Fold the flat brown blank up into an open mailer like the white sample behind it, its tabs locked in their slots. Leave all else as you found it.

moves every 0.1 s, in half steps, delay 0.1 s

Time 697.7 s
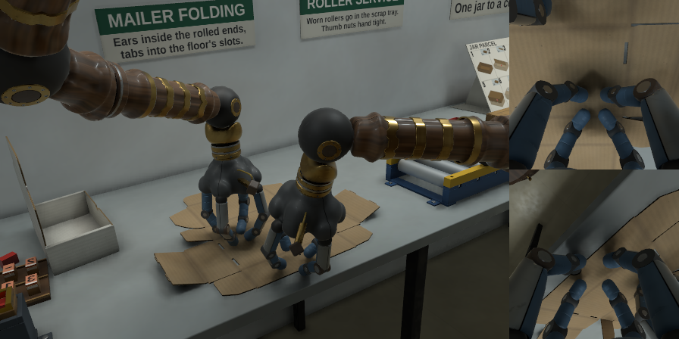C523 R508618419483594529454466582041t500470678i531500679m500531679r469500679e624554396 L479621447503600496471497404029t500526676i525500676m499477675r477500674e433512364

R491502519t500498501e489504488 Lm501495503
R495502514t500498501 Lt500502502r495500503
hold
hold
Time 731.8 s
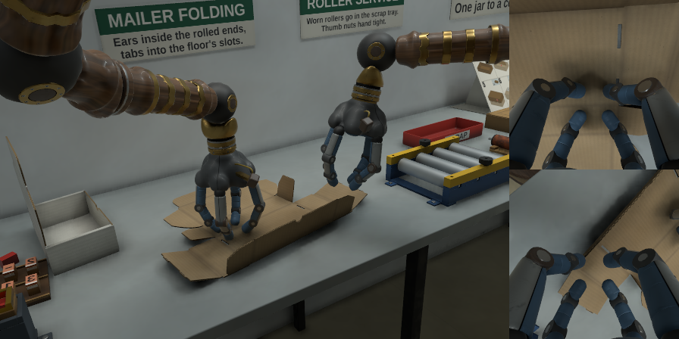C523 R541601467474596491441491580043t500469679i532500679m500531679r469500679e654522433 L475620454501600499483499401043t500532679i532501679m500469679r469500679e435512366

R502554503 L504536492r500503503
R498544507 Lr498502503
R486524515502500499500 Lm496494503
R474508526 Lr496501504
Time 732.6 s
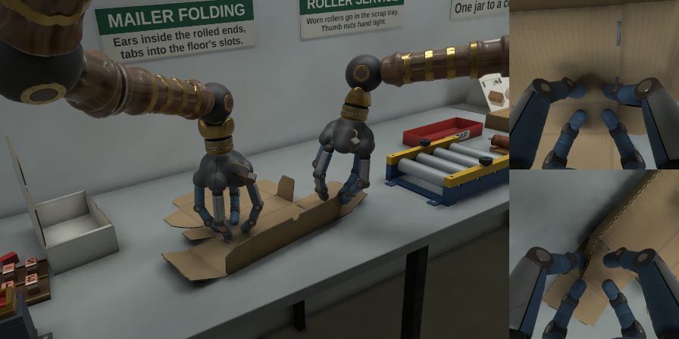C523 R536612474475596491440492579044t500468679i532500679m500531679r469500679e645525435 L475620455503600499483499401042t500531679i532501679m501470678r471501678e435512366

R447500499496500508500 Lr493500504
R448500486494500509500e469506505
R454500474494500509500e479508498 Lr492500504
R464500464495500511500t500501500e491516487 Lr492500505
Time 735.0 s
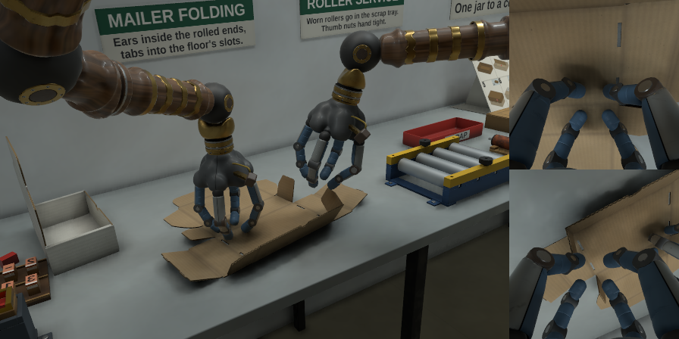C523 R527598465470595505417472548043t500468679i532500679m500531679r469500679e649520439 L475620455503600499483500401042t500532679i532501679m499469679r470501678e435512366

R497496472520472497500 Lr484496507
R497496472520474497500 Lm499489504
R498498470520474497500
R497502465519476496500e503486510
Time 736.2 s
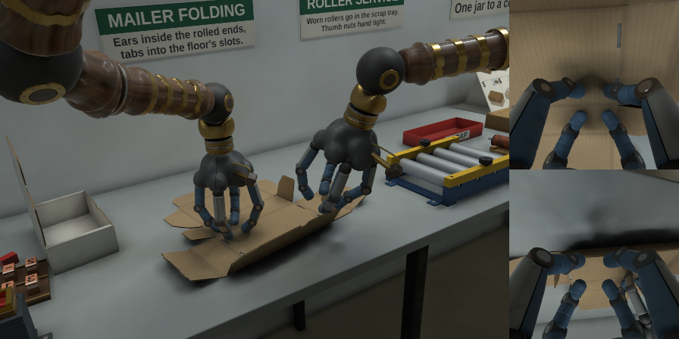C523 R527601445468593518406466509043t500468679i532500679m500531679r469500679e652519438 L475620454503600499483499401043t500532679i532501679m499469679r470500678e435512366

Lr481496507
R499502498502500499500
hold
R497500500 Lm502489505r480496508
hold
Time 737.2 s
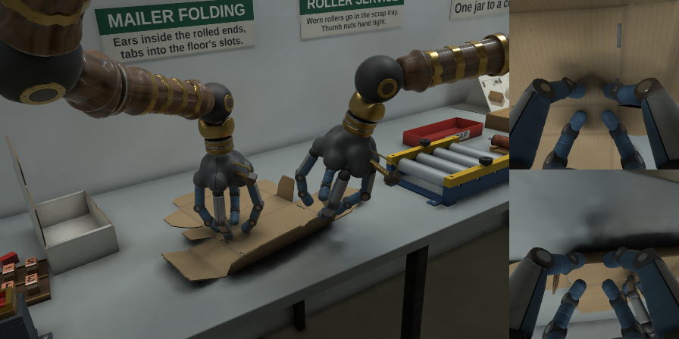C523 R526606446468593519406466509043t500468679i532500679m500531679r469500679e651521437 L475620454503600499483499401043t500532679i532501679m499469679r470500678e435512366

R486520515 Lr478496508
R479492525 Lt500501500
R482484526 Lt500501500
R484488522 Lt500500499
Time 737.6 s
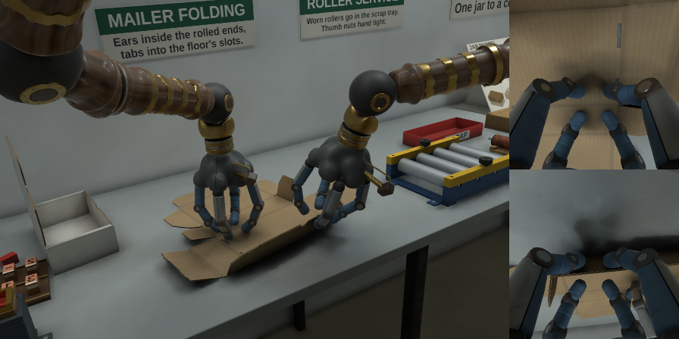C523 R524610449468593519406466509043t500468679i532500679m500531679r469500679e647522437 L475620454503600499483499401043t500532679i532501679m499468679r470500678e435512366

R486492518i499500499 Lm504489505r477496508
R487490517t500501499
R497484502t500501499
R507472492 L506534491t500503501i503499500m504486504r473496508
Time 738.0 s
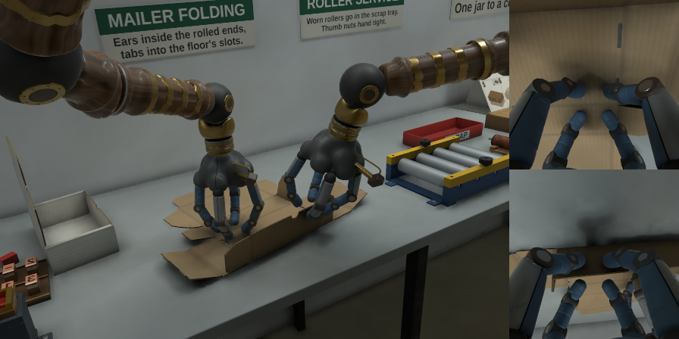C523 R521608453468593519406466509044t500468679i532500679m500531679r469500679e645521439 L475620455503600499483499401043t500532678i532501679m499469679r470500678e435512366

R511454512499500498500 L502516493m504485504
R508446541496500495500 L498494494t500501500i500499500m503494502r487498505e499494506
R493462569492500486500 L494466495495496494500t500496499i494500499m501507498r502501500e486484501
R478486583488500477500 L491442491498488494500t500493497i489500496m498518493r516502493e473480490
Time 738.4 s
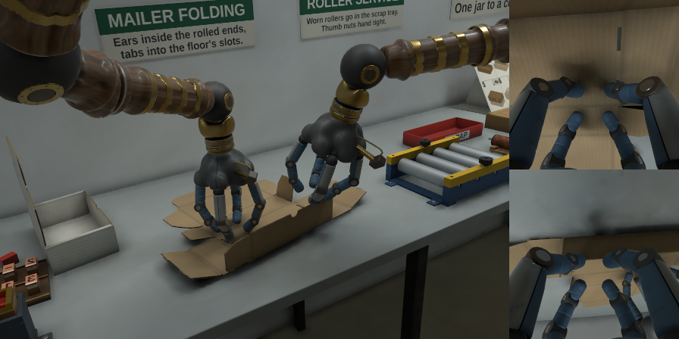C523 R523599457470594518406468509043t500469679i531500678m500531679r469500679e647517442 L476618454504600498483498401054t500534679i534500679m502460681r462498682e434511366

R470496584488500474500 L483444483504480492500t500491496i486500494m498520492r523502490
R468496582488500474500e395454557 L472460478509476489500t500502502i503500502m499498501r500501500
R467502581488500477500e393458546 L464474477511472487500t500505503
R467510581489500481500e392470532 L462480478509472486500
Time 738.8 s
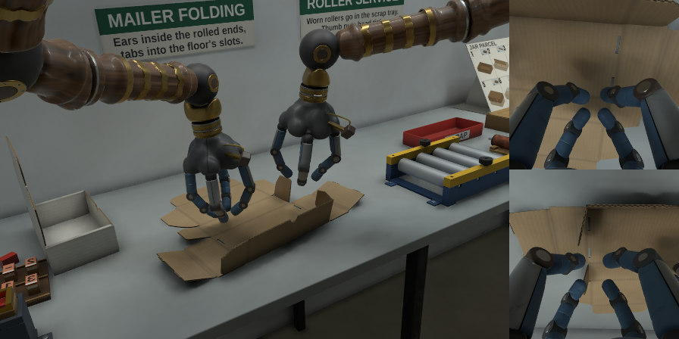C523 R516598478490599508401489512043t500469679i531500678m500531679r469500679e621505458 L471607451511599503500503400034t500529678i526500677m500475677r475500677e424510353

R470528574491500487500e397486515 L462486478508472484500
R472548563492500493500e402502502 L461486481510472483500r499500500
R479568535498500497500e425518488 L465490483510472483500
R488580507e445532478 L469496485507472482500
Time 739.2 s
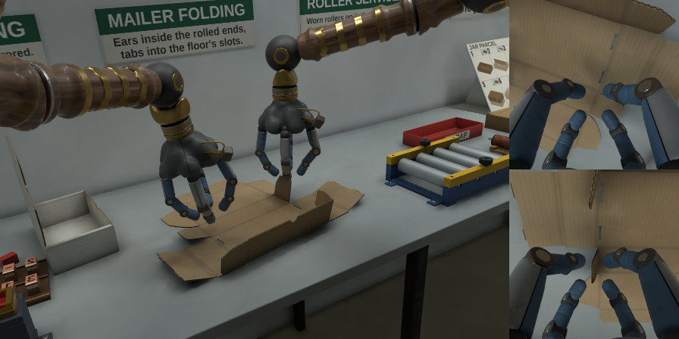C523 R510604491500600500401500512043t500469679i531500678m500531679r469500679e605503459 L463604448519597513519509402043t500532679i531500679m500469679r469500679e420514341

R495572494e462532478 L472500488506474481500
R500554493 L474502492506476478500
R501540494 L474504494505476476500
R500528497 L473504497503476478500
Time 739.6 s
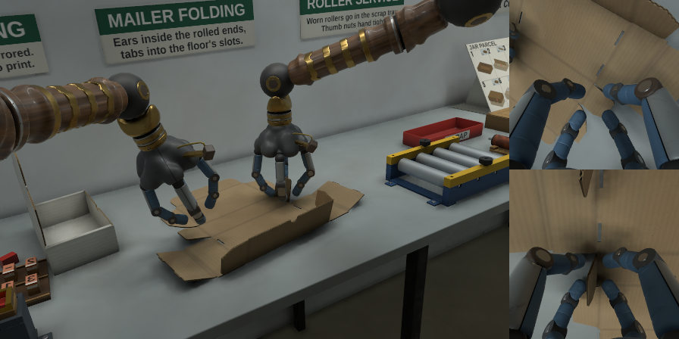C523 R507619492500600500401500512043t500469679i531500678m500531679r469500679e597509455 L457604446530593523540509409043t500532679i531500679m500469679r469500679e420520327

R503524498 L473504497502476476500
R503524498500500500500t500500501i500501501 L471510501502476476500
L480538503501484482500
L487558502500490490500e522522506
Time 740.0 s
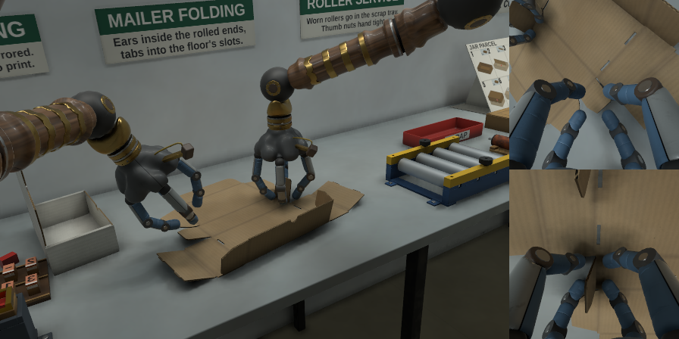C523 R507620492500600500401500512042t500469678i531500678m500531678r469500679e595509454 L451604445542585532558503418043t500532679i531500679m500469679r469500679e424526320

L496542501e511510509
Ri501501502m499502502 L499514498500498500500
Rt500500501
hold
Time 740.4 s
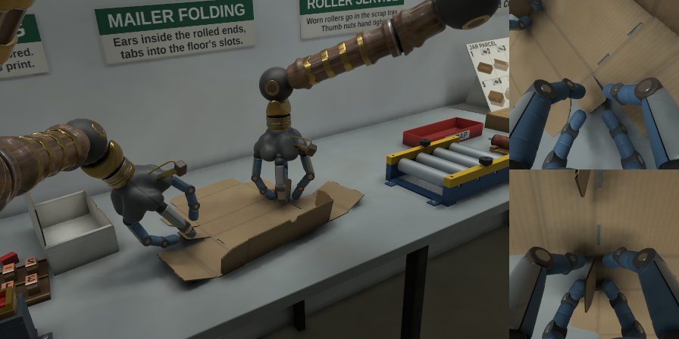C523 R507620492501600499401501512042t500469679i531499678m500530678r469500679e595509454 L449613445544583534562500421043t500532679i531500679m500469679r469500679e427529320

R503524498t500500501m499503502 L501500504
Ri501502501 L502516516500502503500
L504528526498502504500
L518520529502500499500
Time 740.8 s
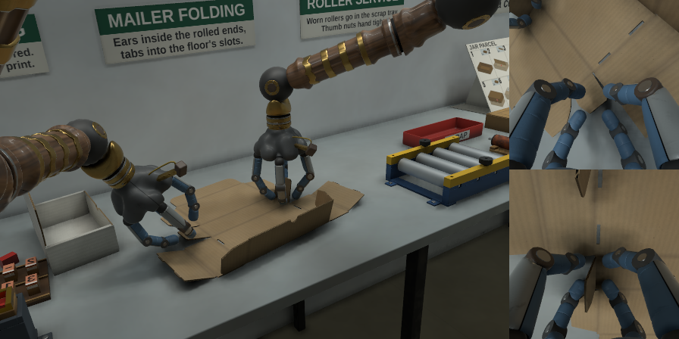C523 R507620492501600499401501512042t500469679i531499679m500530678r469500679e595509454 L449614447544583534561500421043t500532679i531500679m500469679r469500679e428529322

Ri502502501m499504502 L526502523507500492500
Ri502502502 L519486513511500487500
L509474506513500483500
R503524498i502503502m499504503 L510464507513500483500
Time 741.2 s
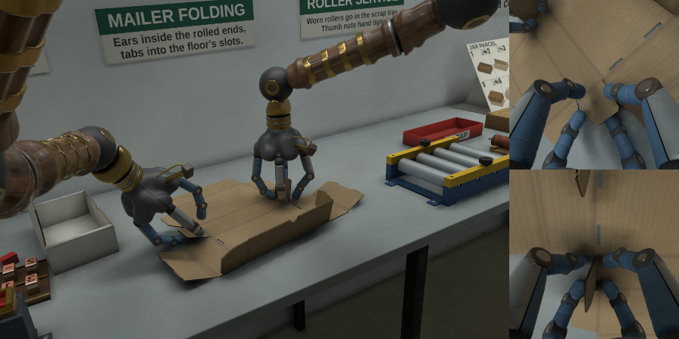C523 R507620492501600499401501512042t500469679i531499679m500530678r469500679e595509454 L453615452548579537561500421044t500532679i531500679m500468679r469500679e431531326

Rm499505503 L519458513511500485500e502504496
L531464519
L537472527
L542482531r502500499
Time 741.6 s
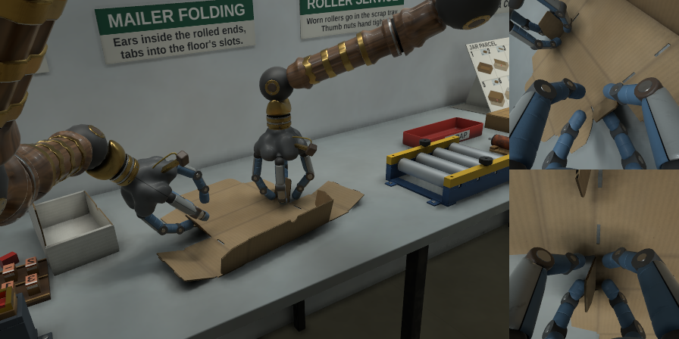C523 R507620492501600499401501512042t500469679i531499679m500530679r469500679e595509454 L457607455556571543561500421044t500532679i531500679m500468679r467500680e432532324

Rm499506503 L541492529
Rt500499501i503503501 L540504528r503500499
L538512525
Rm499507503 L533520521r502500499e513502528
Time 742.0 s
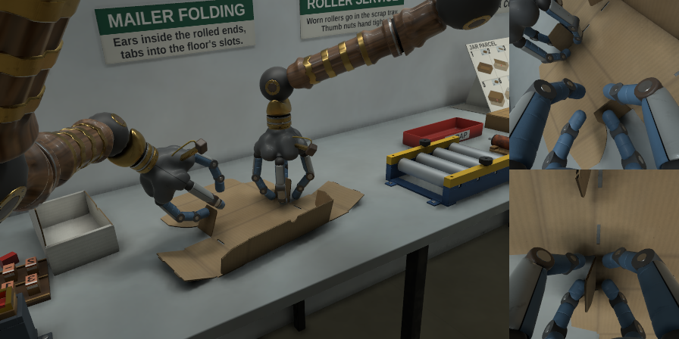C523 R507620492500600499401500512042t500469679i531499679m500530679r469500679e595509454 L465605461556571543561500421044t500532679i531500679m500468679r468500679e433532330

L529526519e514502527
L523528515e518504524
Ri503503502 L515526511e514504519
L499498498500500503500e495496504
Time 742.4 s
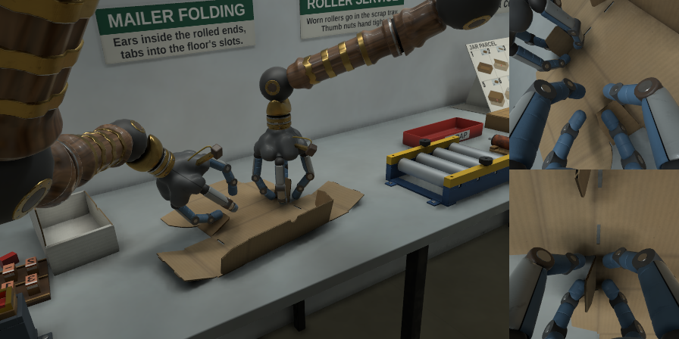C523 R507620492501600500401501512042t500469679i531500679m500530679r469500679e595509454 L471611466556571542561500420044t500532679i531500679m500468679r470500678e437533336

R502522499t500496501i506503502m498510503r497500500 L483466487496500505500r499500501
R494506499503502500500t500495501i507503502m498511503 L466458478496500505500
R491490501500502500500t500497501i506503502m498510503r499500500 L462464471496500505500r499500501
R495478506490502493500t500498501m499509503 L458462469495500506500
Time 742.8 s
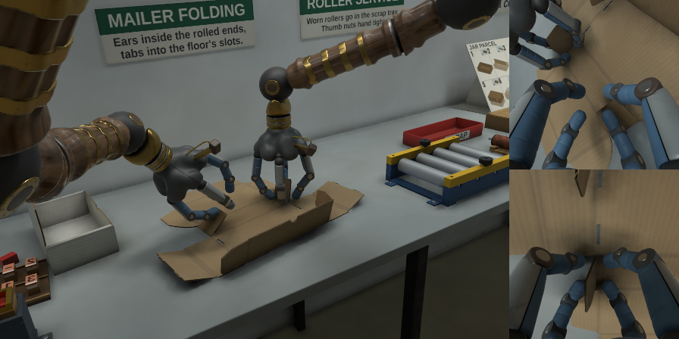C523 R506619492501600500401501513046t500467679i532501679m500532679r467500679e595509454 L468607464554574541561500421044t500532679i531500679m500468679r470500679e433531333

R504472512478502484500t500503499i498499499m500499500r502500500 L462458468493502510500e463470487
R505472511477500482500t500505498i492498497m501490496r505500498 L476472478492508513500e468464511
R507478510478498484500t500503499i495498499m501492498r501500500 L489488491493514515500
R506482508482500486500t500503499i495499498m501493497r503500499 L497496500492518516500
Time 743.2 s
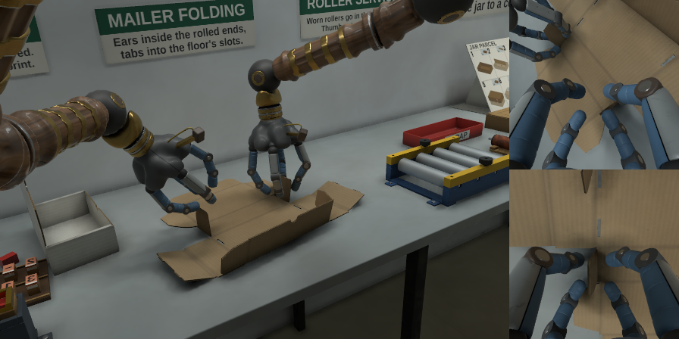C523 R506614495512598485402514512045t500469678i532501679m499534679r470500678e578503453 L460599457548580536558501418044t500532679i531500679m500468679r469500679e425524330

R506490501490500493500t500499500i500499500m501499500r499500501 L498496501490522517500
L497494500490524517500
R505498496t500499501m500501501 L497494500489526518500
L499494498489526518500
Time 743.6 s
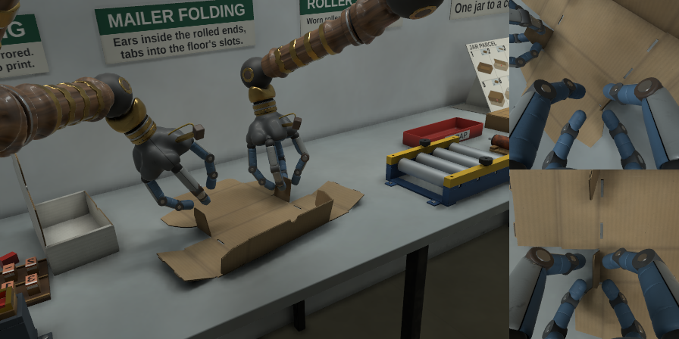C523 R507613495517596478403519511043t500469678i530500678m500531678r469500679e571502452 L458599457543587524545502411044t500532679i531500679m500468679r469500679e423518337

L497494500489526515500
L497498500488526514500e507460567
L498500501488526514500
L500502500489528515500
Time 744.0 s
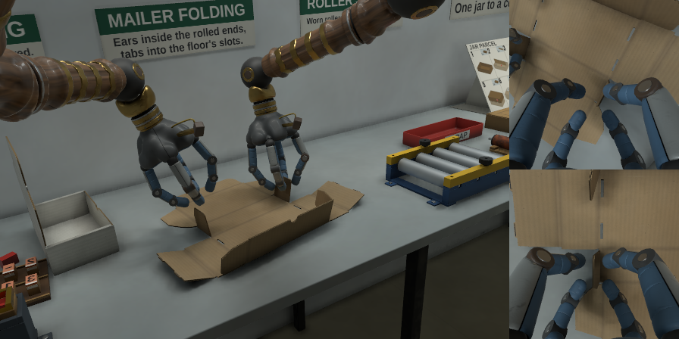C523 R507613495517596478402519511043t500469679i531500678m500532679r469500679e571502452 L457599457536593507526497404044t500532679i531500679m500468679r469500679e422510349

L504506499491528514500
L506506501489528513500
L506508501488528511500
L504508502488528511500
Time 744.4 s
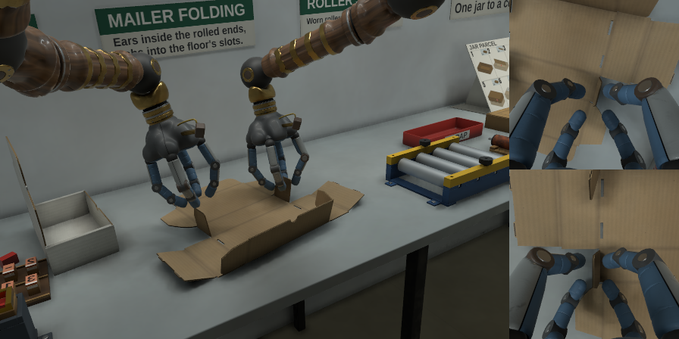C523 R507613495517596478403519511043t500469679i531500678m500532679r469500679e572502452 L457600456527596492506491401044t500532679i531500679m500468679r469500679e425504361

L503508500487528509500
L503506500489522508500
L503502500494512505500
hold
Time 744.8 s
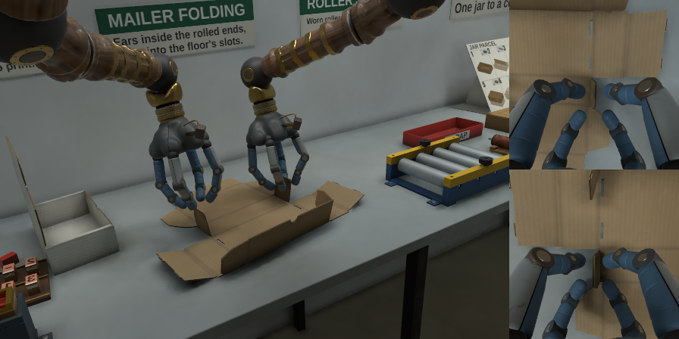C523 R507613495517596478402519511043t500469679i531500678m500532679r469500679e572502452 L457602457517596478486481403044t500532679i531500679m500468679r469500679e433501373

hold
hold
L500498497
hold
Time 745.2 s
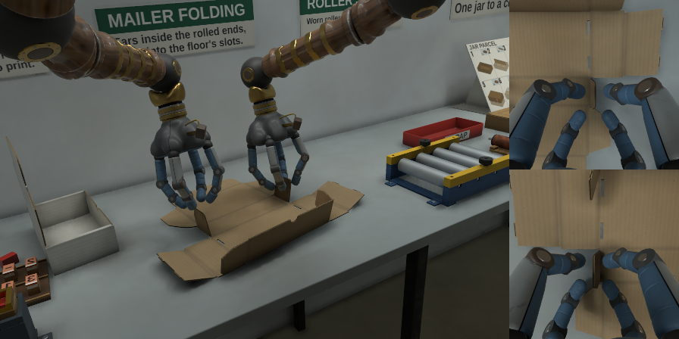C523 R507613495517596478402519511043t500469679i531500678m500532679r469500679e572502452 L457602457517596478485480403044t500532679i531500679m500468679r469500679e433501374

R504496495 L502498496
R505496494
R506496495
hold
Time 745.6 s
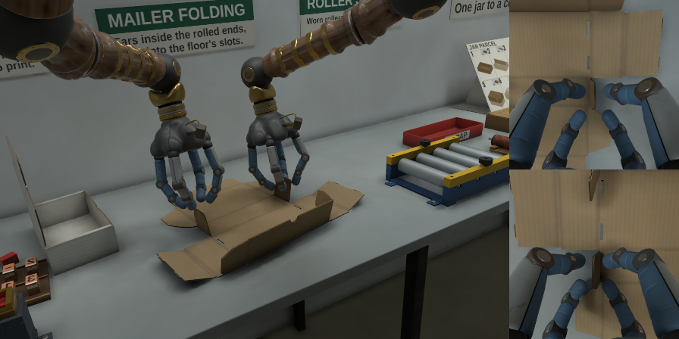C523 R507612495517596478402519511043t500469679i531500678m500532679r469500679e573502452 L457602457517596478485480403044t500532679i531500679m500468679r469500679e433501373

hold
hold
R501498494t500502499i499500499m500497499r502500499 L500518497t500498499i497500499m500503499r503500499e517502513
R498498494t500506498i493500498m500492497r508500497 L502536499t500494498i492500497m500508497r508500497e526508516
R498498494t500504500i497500501m500496500r504500500 L504542499t500496500i497500500m500504500r504500500
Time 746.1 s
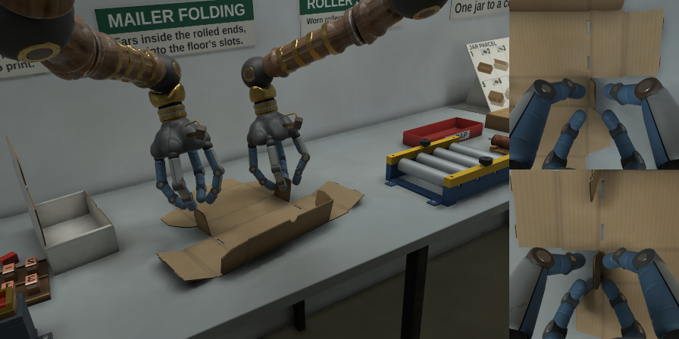C523 R507612495517596478402519511042t500469679i530500678m500531679r469500679e573502452 L457604457517596478485480403043t500531679i530500679m500469679r469500679e433501374

R498496494t500506498i492500497m500492497r508500497 L506540501t500494498i491500496m500509496r509500496
R501496494t500500501i501500501m500501501r498500501 L506524501t500501501i501500501m500499501r499500501
Rt500503499i495500498m500495498r505500498 L503506498t500498499i496500499m500504499r504500499
Rt500498501i503500502m500503502r497500502 Lt500493497i490500496m500510496r510500496
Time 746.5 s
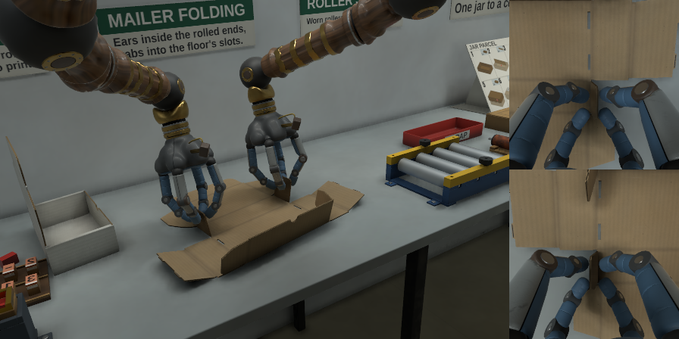C523 R507612494517596478402519511030t500475678i525500677m500525677r475500677e572502452 L457612457517596477485480403031t500526678i524500677m500475677r476500677e438504376

Rt500501501i501500502m500501502r499500502 Lt500499500i500501500m500500501r500500501
Rt500503501i499500502m500499502r501500502 Lt500495498i493500497m500506497r506500497
Ri496500501m500496501r503500501 Lt500501503i503500504m500497504r497500504
Rt500505500i494500500m500495500r505500500 Lm500499503r499500503
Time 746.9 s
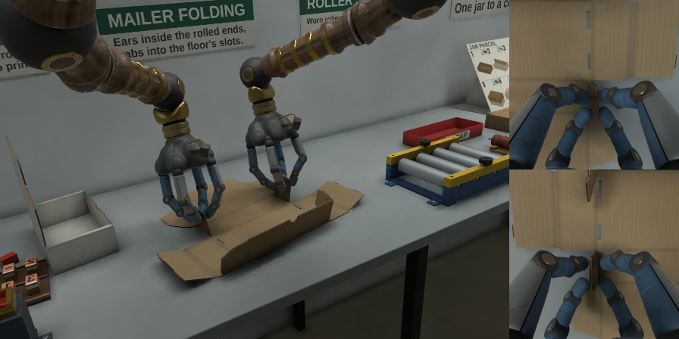C523 R507612494517596478402519511028t500477679i525500679m500524679r476500679e572502452 L457612457517596478485480403020t500521676i518500675m500481675r482500675e438504376

Rt500505500i494500500m500494500r505500500 Lt500500502i501500503m500499503r499500503
Rt500505500i494500500m500494500r506500500 Lt500496501i497500501m500503501r504500501
Rt500505500i494500500m500494500r506500500 Lt500495500i495500500m500505500r505500500
Rt500505500i493500499m500494499r506500499 Lt500495500i495500500m500505500r505500500
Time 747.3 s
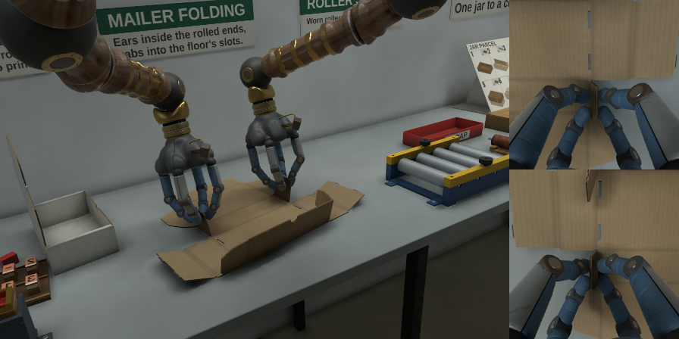C523 R507612494517596478402519511017t500482679i519500680m500519679r481500679e572502452 L457612457517596478485480403021t500521679i519500679m500480679r481500679e438504376

Rt500501500i497500499m500498499r502500499 Lt500495500i494500500m500506500r506500500
Rt500507495i488500493m500488493r511500493 Lt500495500m500505500
Rt500514491i480500487m500479487r520500488 Lt500496497i494500496m500506496r507500496
Rt500516490i478500485m499477485r522500486 Lt500490493i484500489m500517489r517500489
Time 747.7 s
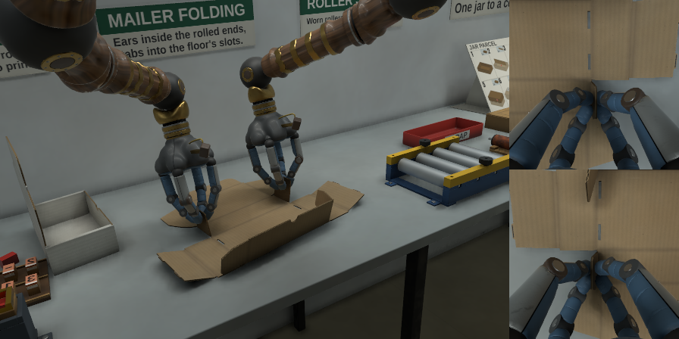C523 R507612494517596478402519511009t500486678i513500678m500514678r486500678e572502452 L457612457517596478485480403010t500515679i514500680m500485680r486500680e438504376

Rt500516490i476499484m499476484r522501485 Lt500486490i478500485m499522485r521500485
Rt500516490i476499484 Lt500487492i480501487m499520487r519499487
Lt500486491i478501485m499522485r522498485
Lt500485490i476501483m499524483r524498483
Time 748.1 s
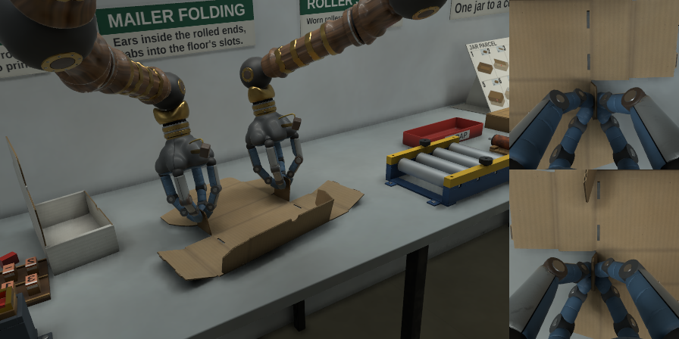C523 R506612494517596478402519511004t500488677i511500677m501512677r489499676e572502452 L458612457517596478485480403005t500513677i512500677m501488677r489501677e438504376

Lt500484490i475501483m499525483
hold
R504496495504500502500 L502496496505500504500t500484490i474501482m498525482r525498482
R503492488512500506500 L510494493511500509500
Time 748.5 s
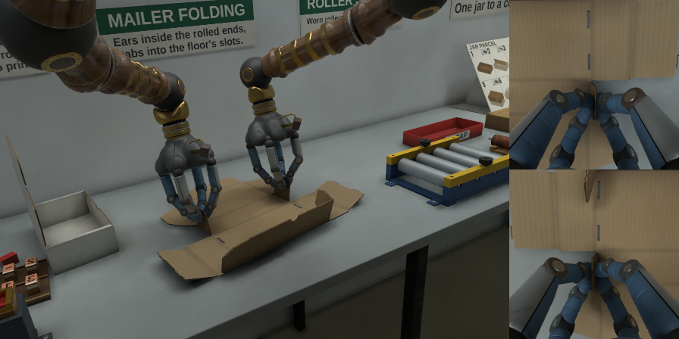C523 R506612494517596478402519511004t500488677i511500677m501512677r489499676e572502452 L458612457517596478485480403004t500512677i511499677m501488677r489501677e438504376

R503490480517500510500e570504518 L515490489514500512500i475502482
R506490478518500514500e579504517 L516488488518500514500
R512490479522500516500 L515490484523500518500e464496464
R513492478524500520500 L516492481526500518500e465498462
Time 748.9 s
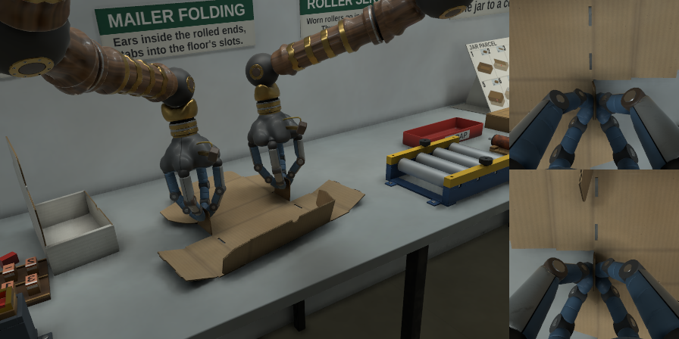C523 R507611492509599489401511512004t500488677i511501677m501512677r489499676e589503457 L459611456508599488486489402004t500512676i511499677m500488677r489501677e431504369

R515492477525500521500 L516492478527500517500e470502462
R513494481519500516500i477497484m498477484 L514494482522500513500
R505496489509500509500 L509496491
hold
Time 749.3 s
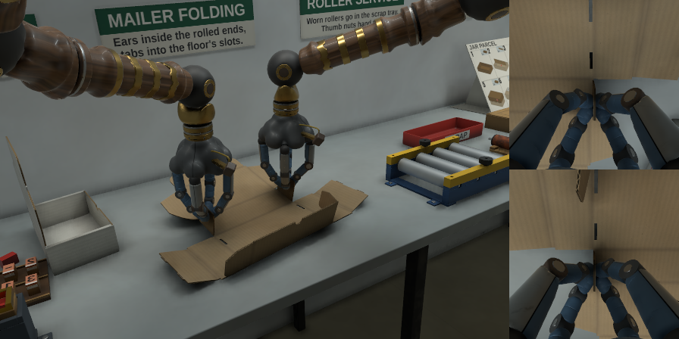C523 R509609488495600507401495513004t500489677i511501677m501512677r489499676e609506457 L462609453495600506487506401004t500512676i511499677m501488677r489501677e424504359

hold
hold
Li475503483r525497482
hold
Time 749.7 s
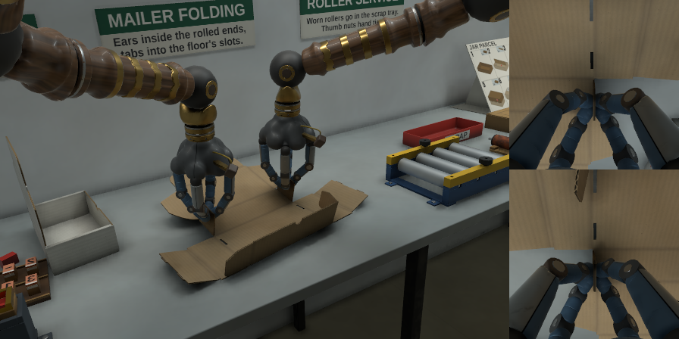C523 R509610488495600507401494513004t500489677i511501677m501512677r489499676e609507457 L462610453495600507487506401004t500512676i511499677m501488677r489501677e424504359

hold
hold
R512498486513500508500i477496484r522502485 L513500483513500511500
R523498474525500517500 L525500470523500518500
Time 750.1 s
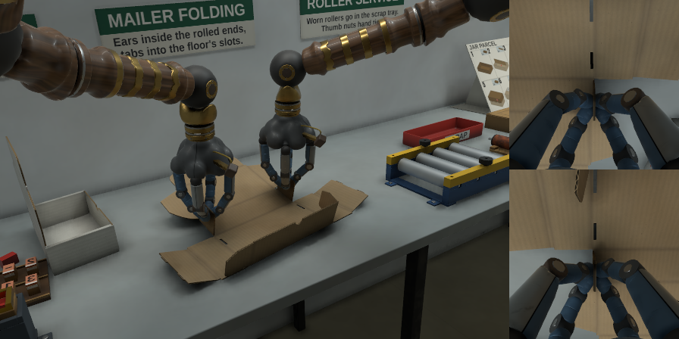C523 R509609488494599508401493513004t500489677i511501677m500512677r489499676e612507457 L462609453493599508487507401004t500512676i511499677m501488677r489501677e423504358

R525498470528498522500 L527498466529500519500
R520500473527498520500 L522500472529500519500
R515504477527500520500 L516504478527500520500e503520480
R513506481527500520500 L513508481527500520500e508522484
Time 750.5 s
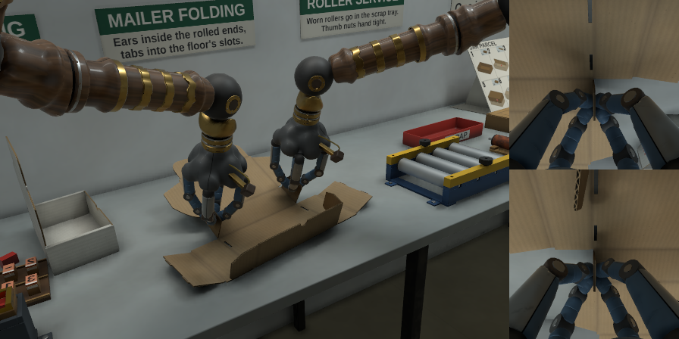C523 R514609483481595525403478510004t500489677i511501677m501512677r489499676e626512452 L467609448481595525485522404004t500511676i511499677m501488677r489501677e421508351

R511508482526500518500 L513510481527500520500t500486491i476504484m497525483r525496482e510528483
R512508479522500516500 L513510481523500518500
R512512479513500511500 L515514479514500509500
R513520481 L513522481
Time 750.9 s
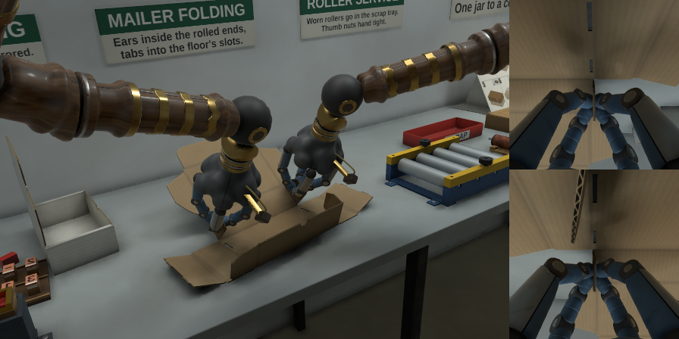C523 R516610480467585542408462504003t500489677i511501677m500512677r489500676e639521441 L470610444467584542480538409004t500511676i511499677m500488677r489500677e423514347

R511528482e501508492 L513532481
R511536485498500497500i476494483m497476484r522503485 L511540482496500498500t500485490i475501482m500526482r525500482
R509540489t500515490i475499483m500475483r523501484 L508544487
R505538494 L502540493
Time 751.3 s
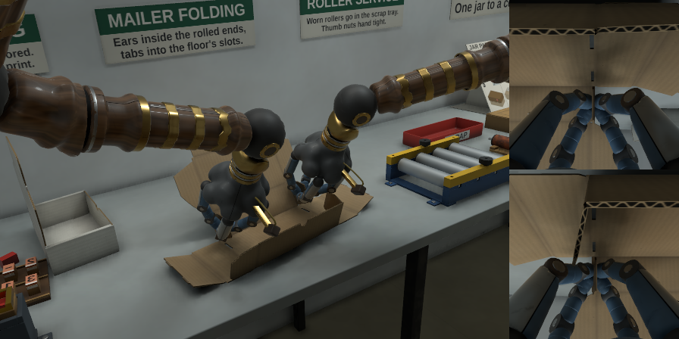C523 R518613476466583544408461504002t500489676i511501677m500511676r490499676e641522440 L473613441467584544480539410003t500511676i510498676m500488677r490501676e424516346

R503522498 L499524496t500484490i474502482m500527481r526498482
Ri475498482 Li474502481
hold
hold
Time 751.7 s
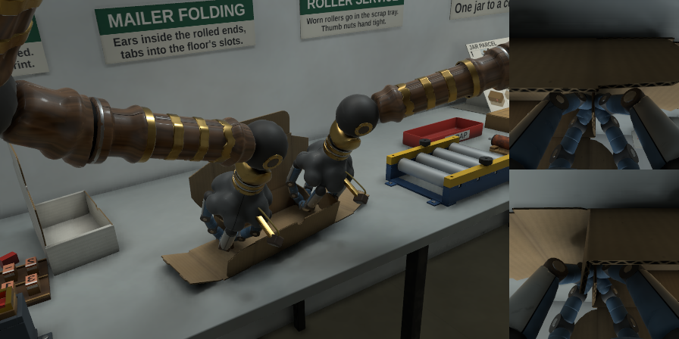C523 R519617476466584543408461504002t500489676i511502677m501511676r490498675e641524438 L473617440467584543480539410003t500511676i510498676m500488677r490501676e426518345

R500510500 L497504500i474502482r525499482
R500512500 L497500500t500488492i480502487m500520487r520499487
Rr523502485 L497500500t500496497i493501496m500507496r507500496
Ri474498482m500475483 Lt500500499i500499500m500499500r500499500
Lt500501500i501500500m500499500r499499500
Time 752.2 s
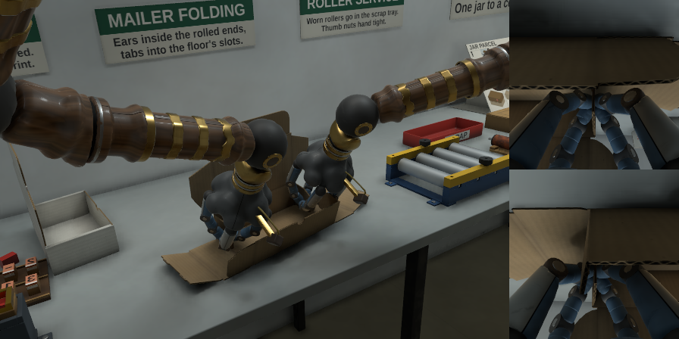C523 R519617476466584543408461504002t500489676i511502677m500511676r490498675e641524438 L473617440467584543480538410005t500512677i511498677m501488677r489502676e426518345

Lt500503500i504501500m500497500r496499500
Lt500509501i510502500m500492500r489499501
Lt500513501i518502501m500486501r480499501
Lt500513502r484499502
